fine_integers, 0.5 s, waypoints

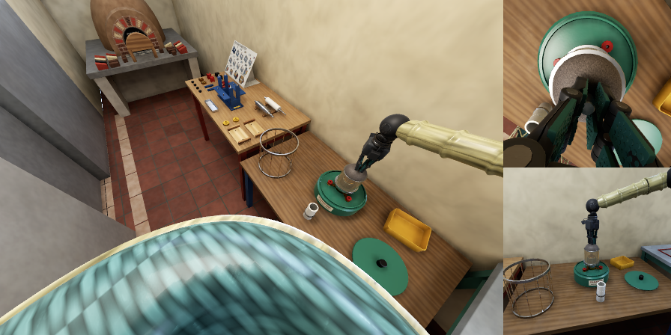R 811 -17 1001, 0 0 -100, 16 -99 0, 11. Base. Camera 106 49 1624, 46 40 -79, 66 -75 0
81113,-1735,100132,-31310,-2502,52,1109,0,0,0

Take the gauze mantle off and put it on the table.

83266,-5728,104257,-31309,-2439,-24,1,35,0,-5
